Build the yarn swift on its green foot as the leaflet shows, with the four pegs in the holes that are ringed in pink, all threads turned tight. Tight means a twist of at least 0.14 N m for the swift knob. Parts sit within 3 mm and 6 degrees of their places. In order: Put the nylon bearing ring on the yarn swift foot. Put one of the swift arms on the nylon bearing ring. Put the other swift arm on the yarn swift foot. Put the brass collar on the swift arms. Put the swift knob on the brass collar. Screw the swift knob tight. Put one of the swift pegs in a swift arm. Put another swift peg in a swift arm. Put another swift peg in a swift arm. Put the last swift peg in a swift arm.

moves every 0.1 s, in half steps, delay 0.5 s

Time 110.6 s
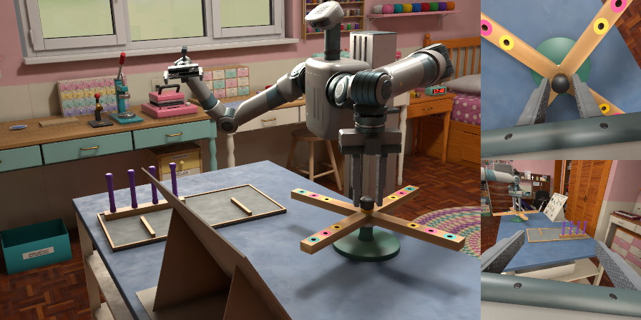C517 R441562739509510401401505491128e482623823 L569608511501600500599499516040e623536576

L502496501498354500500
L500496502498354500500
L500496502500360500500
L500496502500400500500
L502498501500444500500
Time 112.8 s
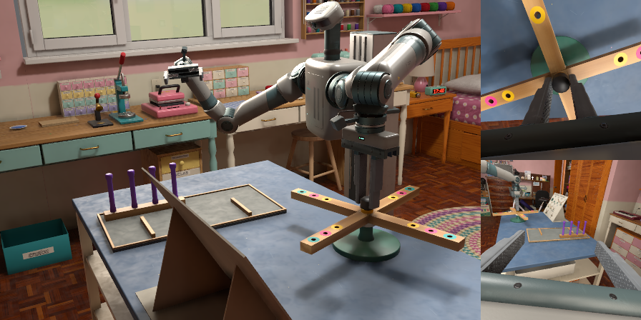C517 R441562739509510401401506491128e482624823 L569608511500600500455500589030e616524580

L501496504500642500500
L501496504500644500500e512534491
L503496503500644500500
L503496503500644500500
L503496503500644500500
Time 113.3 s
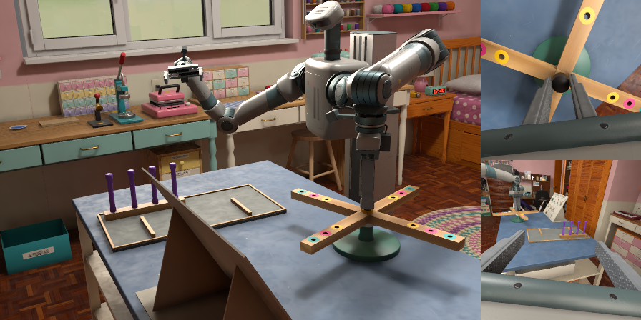C517 R441562739509510401401505491128e482623823 L569608511500600500548500588030e621531577

L503496503500644500500e503530489
L503496503500644500500
L503496503500642500500
L503496505500642500500
L503496505502644500500e498522492
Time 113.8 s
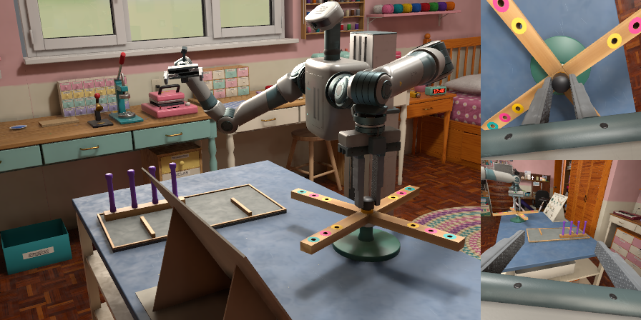C517 R441562739509510401401506491128e482624823 L569608511500600500600500505030e624537576

L503496503500644500500
L503496503500644500500
L503496503500644500500
L503496503500644498500
L503496503500644500500
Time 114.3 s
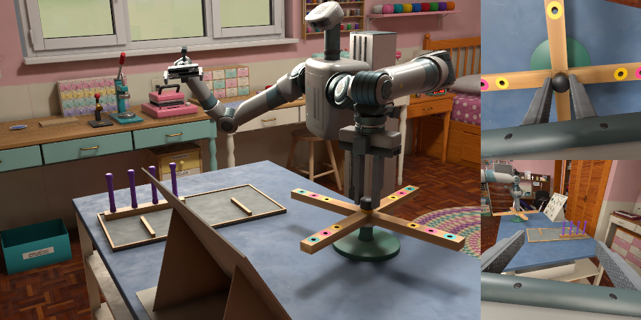C517 R441562739509510401401506491128e482624823 L568608511500600500558500418030e626543575

L503496503500644500500
L503496503500644500500e495512495
L503496503500644500500
L503496503500644500500
L503496503500644500500
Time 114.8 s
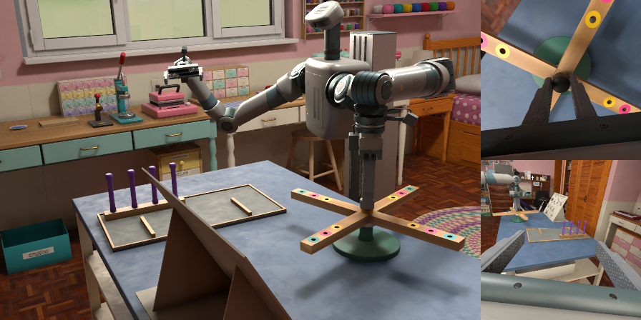C517 R441562739509510401401505491128e482623823 L568608511500600500461500408030e627547574

L503494503500644500500
L503494503500620500500
L503496503500578500500
L503496503498538500500
hold
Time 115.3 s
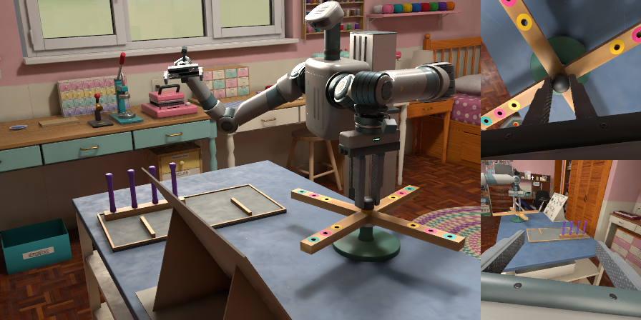C517 R441562739509510401401505491128e482624823 L569609511500600500401500485030e627549573

hold
hold
L503496503500502500513
hold
hold
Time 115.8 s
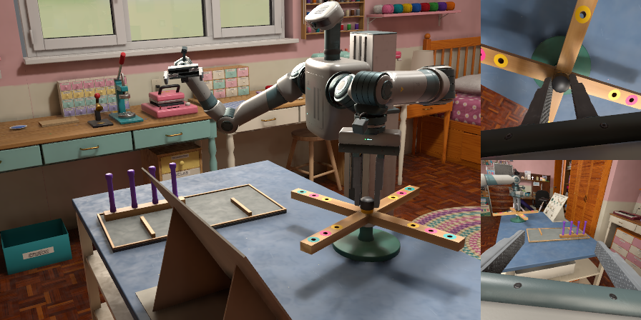C517 R441562739509510401401505491128e482623823 L569608511500600500407500536031e627550573

L500498502
hold
hold
hold
L503462503
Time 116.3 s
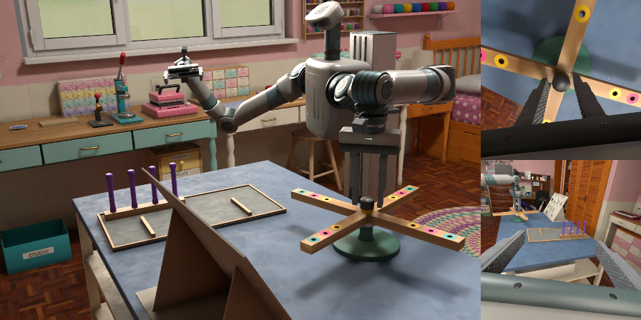C517 R441562739509510401401505491128e482624823 L569608511500600500407500537044e627550573

L503434503
L503434503
L501460504
hold
hold
hold
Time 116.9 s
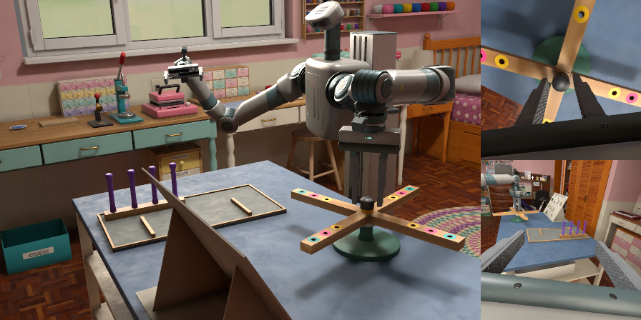C517 R441562739509510401401505491128e482624823 L569604511500600500407500537044e626550573

hold
B501498495
B503492482
B506483464
B509475448
B511470439
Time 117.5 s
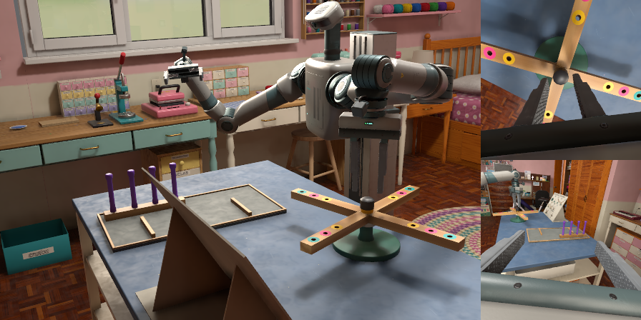C517 R441562739509510401401505491128e482624823 L569600511500600500407500537044e625550573

B510470437
B509473444
B507480457
L507500496 B504489476
hold
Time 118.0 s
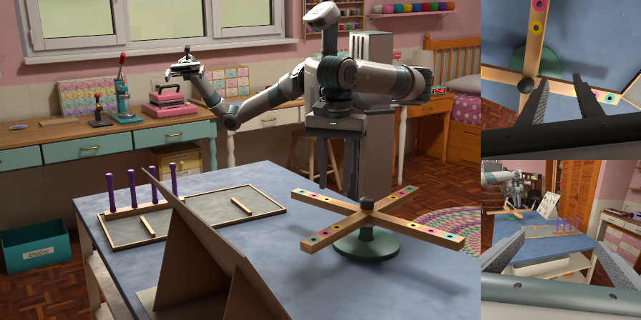C517 R438562764498510401400506502128e490624847 L539600523500600500412500548044e598549579

hold
hold
hold
hold
hold
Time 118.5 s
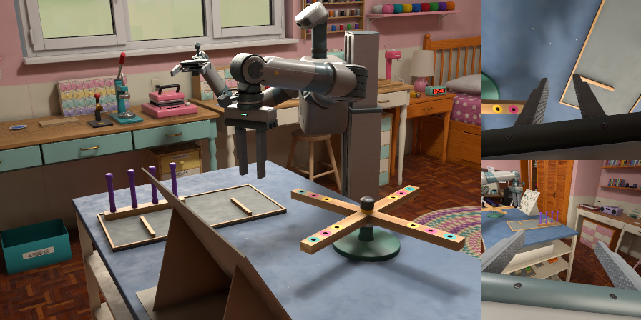C517 R439562798483510402402506517128e500624868 L502599545500600500420501560044e573549589

hold
L497498505499500502488
L471494522488504509500
L440488540476508519500
L419490556467510525500
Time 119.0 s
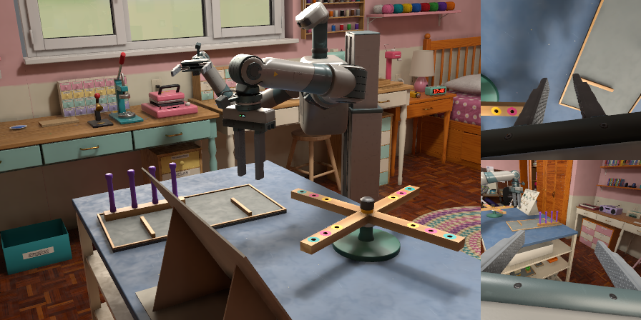C517 R439562797483510402402506517128e500624868 L502599544500600500420500560044e573549589

L411494564464512530500
L410502568463512532500
L409508571463512534500
L412512576466512536500
L413516578466512536500
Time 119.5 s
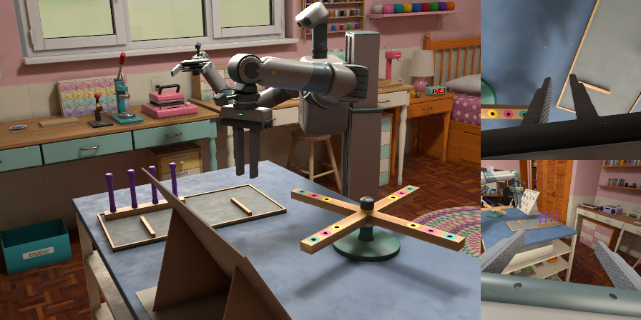C517 R439562797483510402402505517128e500623868 L497599547494600492422500562032e577548589

L415522580468514535500
L418526583468514535500
L421532586468514537500
L424536590468514537500
L427542593468514537500
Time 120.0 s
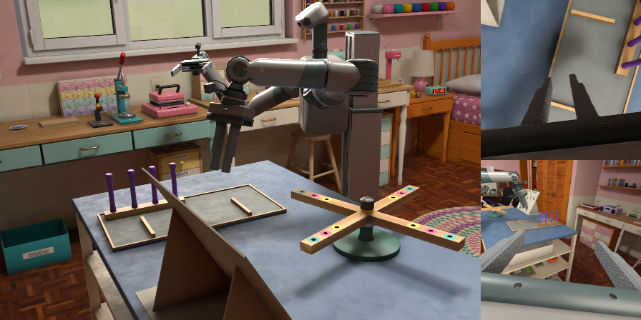C517 R439562797483510402402505517128e500623867 L479600560472591468427501568032e582546590

L432546590470512537500
L453534568480508528500
hold
L493500514496502507500
hold
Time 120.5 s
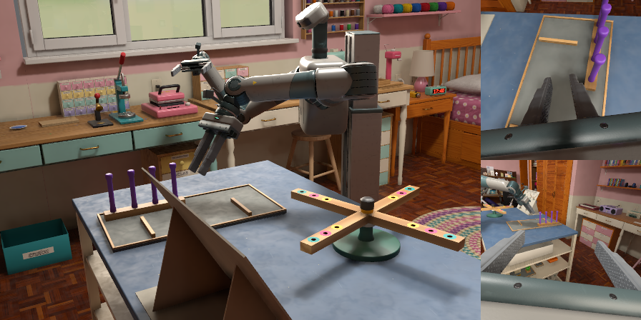C517 R439562797483510402402505517128e500623867 L462607577448571452433501574032e578551588

L500498502
hold
L492506494
L477518481
L463532470
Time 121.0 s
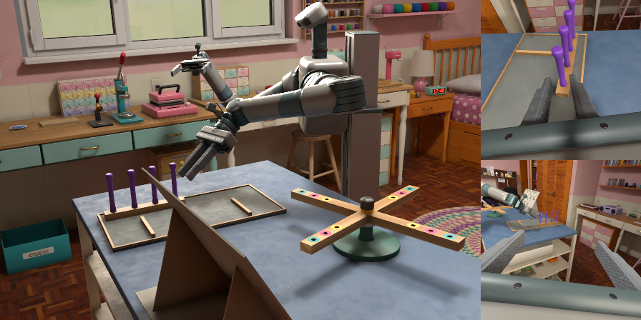C517 R439562797483510402402505517128e500623867 L454612587437557448436500577032e573557587

L458538465
L463534468
L473522476
L484510487
L493502496
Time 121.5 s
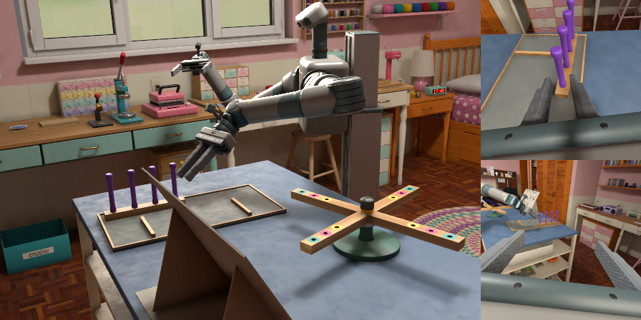C517 R439562797483510402402505517128e500623868 L452614586437557448436500577032e570560587

hold
L500498502
hold
L502498501500500500468
hold
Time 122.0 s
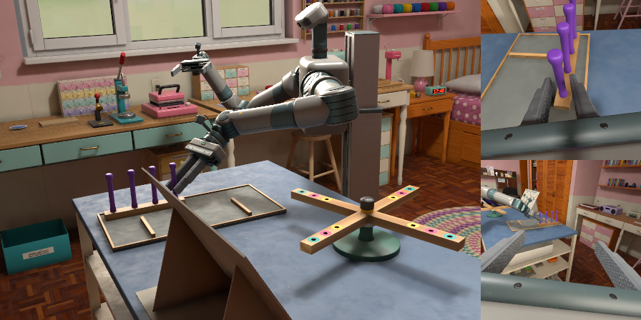C517 R439562797483510402402505517128e500623867 L445620580437557448436500577032e566565587

hold
hold
hold
hold
L502470501
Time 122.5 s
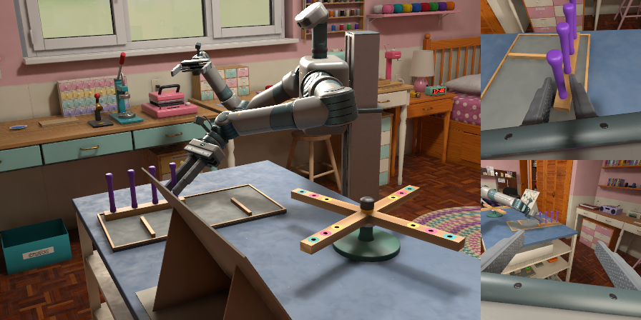C517 R439562797483510402402505517128e500623868 L445620580437557448436500577013e566565587

L502442501
L504420499
L513416495500498500500
L537422476500490500500
L567428454500480500500e542460504
